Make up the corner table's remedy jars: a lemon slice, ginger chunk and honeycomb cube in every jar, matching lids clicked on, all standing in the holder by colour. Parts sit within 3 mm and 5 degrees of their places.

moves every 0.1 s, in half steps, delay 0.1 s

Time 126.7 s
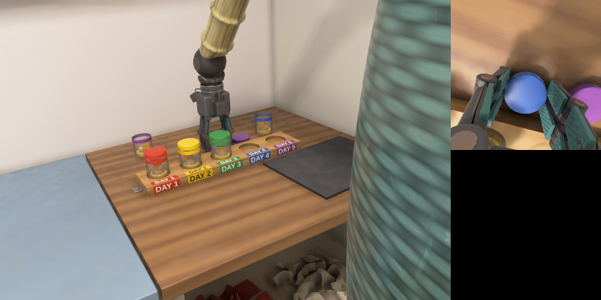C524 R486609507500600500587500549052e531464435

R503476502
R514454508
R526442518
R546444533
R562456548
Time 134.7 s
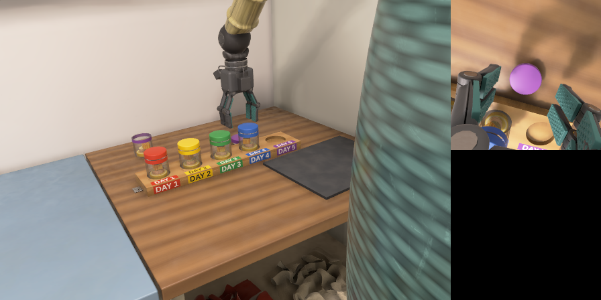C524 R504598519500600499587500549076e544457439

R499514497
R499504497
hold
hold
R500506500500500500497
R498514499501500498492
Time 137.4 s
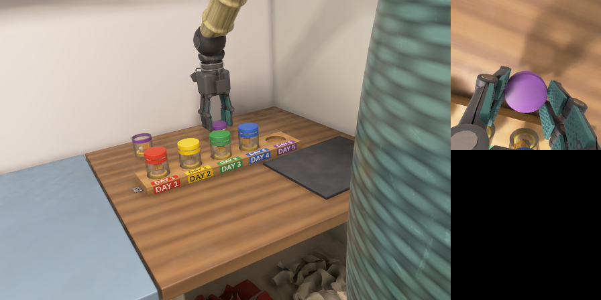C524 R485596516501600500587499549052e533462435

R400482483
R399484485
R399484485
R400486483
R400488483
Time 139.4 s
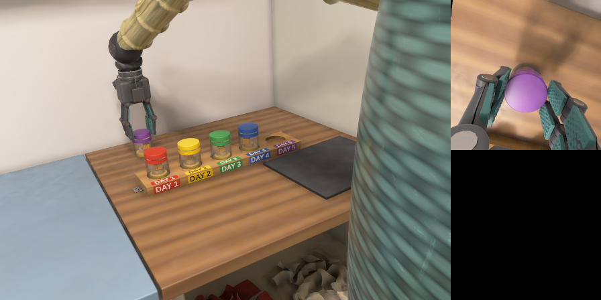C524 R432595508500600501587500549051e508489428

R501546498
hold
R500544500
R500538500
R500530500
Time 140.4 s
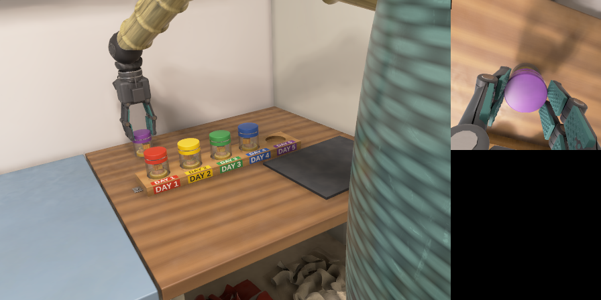C524 R432596508500600500587500549051e508488428

hold
hold
hold
hold
R503486499
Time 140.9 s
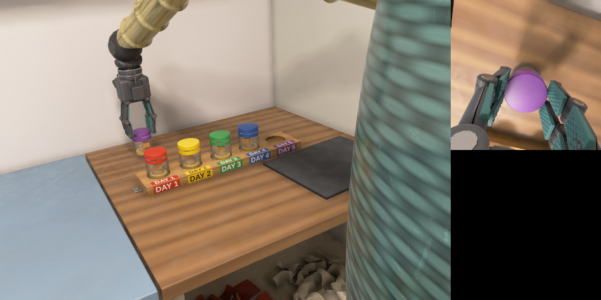C524 R432594508500600500587500549051e508488428

R508472498
R530456497
R554448496
R579452497
R596464496
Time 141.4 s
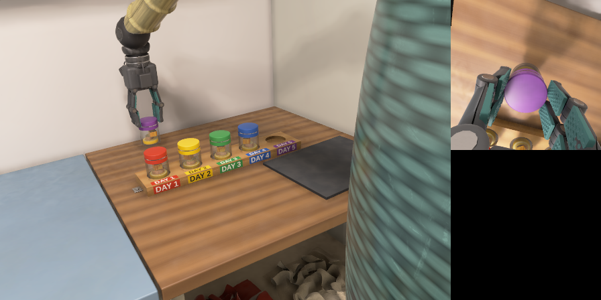C524 R441585508500600500587500549051e512477426

R603472497
R603472497e548426490
R604472496
R602472495
R603472497
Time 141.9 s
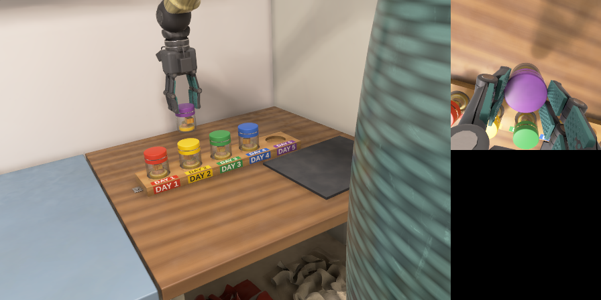C524 R469577507500600500587500549051e526455424

R604472498
R604474498
R604476496
R604482496
R605490497
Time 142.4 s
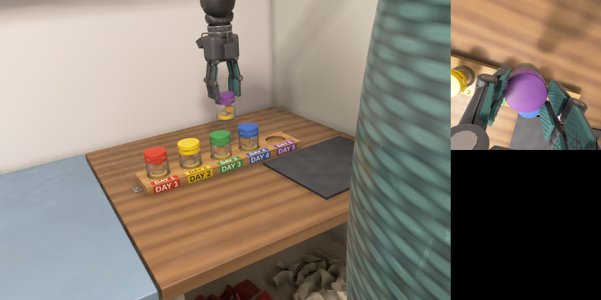C524 R494571506500600500587500549051e543440423

R605496497
R604500496
R591516497
R569534498
R542558500
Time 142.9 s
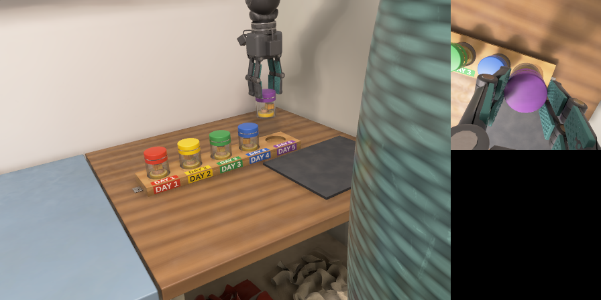C524 R524572505500600500587500549051e559432425

R519570500
R506558499
R498534499
R498514499
hold
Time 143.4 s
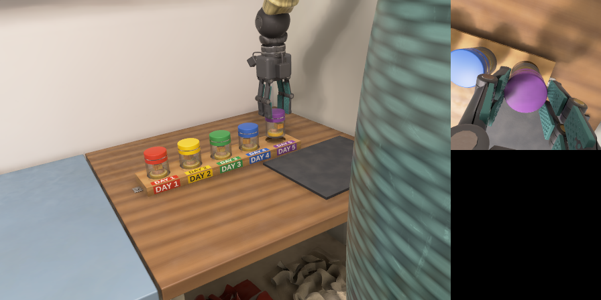C524 R528586505500600500587500549051e560438431

hold
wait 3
R499496497
hold
hold
hold
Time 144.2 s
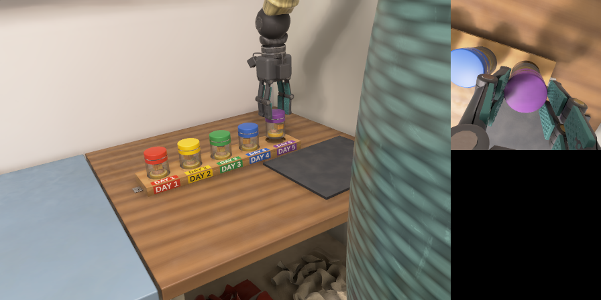C524 R528586505500600500587500549051e560438431

R498504499
R498512499
R498518499
R498518499
R500516500
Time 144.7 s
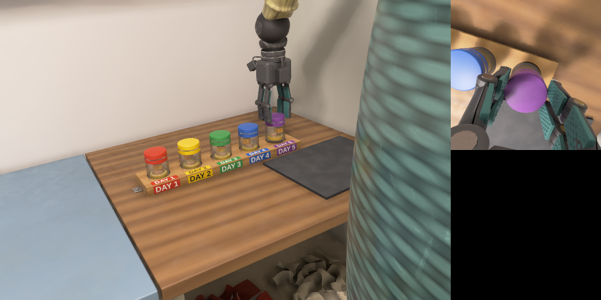C524 R528589505500600500587500549051e559440433

R500512500
hold
hold
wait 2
R500502500500500500515
hold
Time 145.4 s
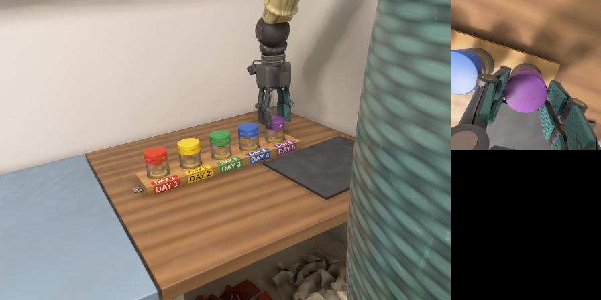C524 R528591505500600500587500549051e558441434

hold
hold
hold
R499498497
hold
hold
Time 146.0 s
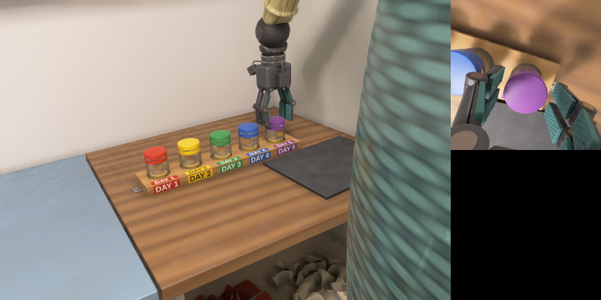C524 R528592505500600500587500549067e558441434

hold
R500488500
R499472497500500500506
R499454486
R498444468500500500513
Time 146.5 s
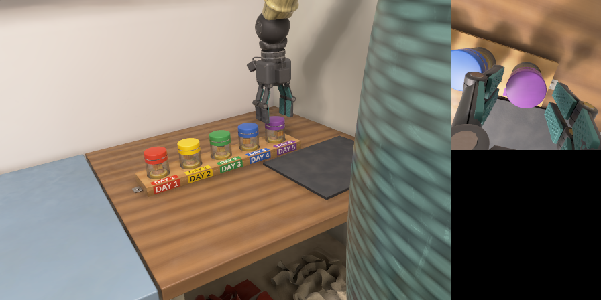C524 R528588504500600500587500549073e559440433

R496450439
R492462413500500500509
R493474409
R495478417
R497486437
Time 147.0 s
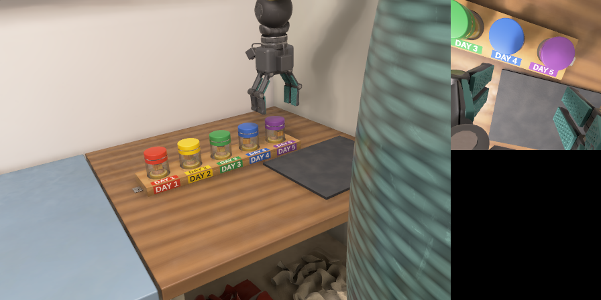C524 R527577485500600501587500549090e560427418

R498492461
R499496483
hold
hold
hold
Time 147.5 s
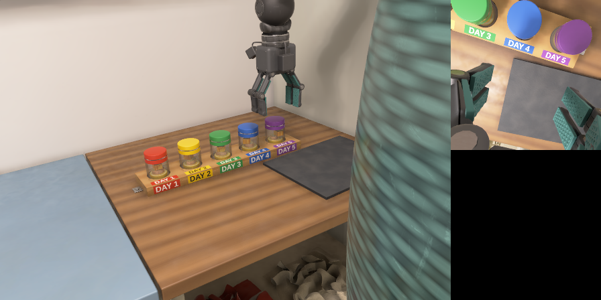C524 R527575478500600500587500549091e560422412

R498500499
hold
R498502499
hold
hold
hold
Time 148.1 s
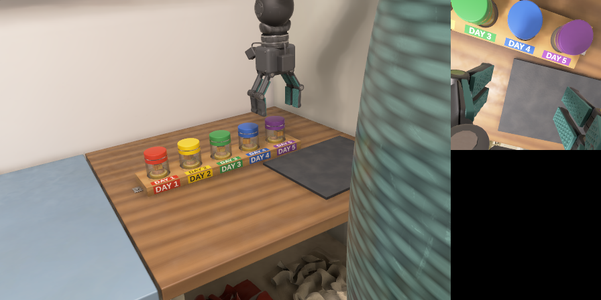C524 R526576478500600500587500549091e559422412

hold
hold
hold
hold
hold
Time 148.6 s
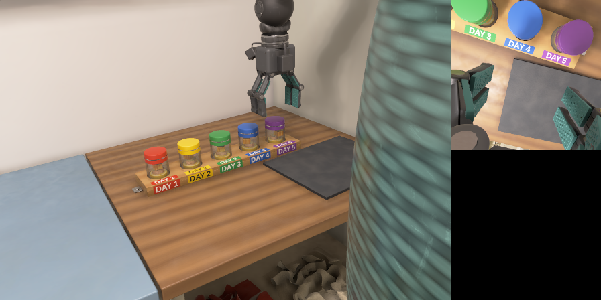C524 R526576478500600500587500549091e559422412

hold
hold
hold
hold
hold
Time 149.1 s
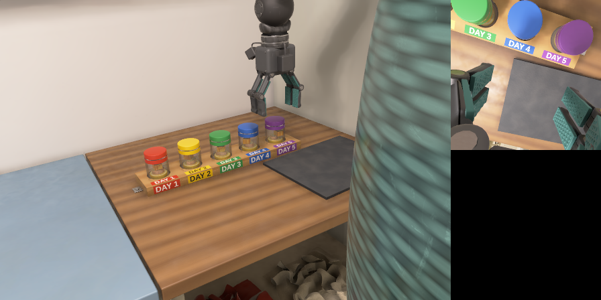C524 R526576478500600500587500549091e559422412

done
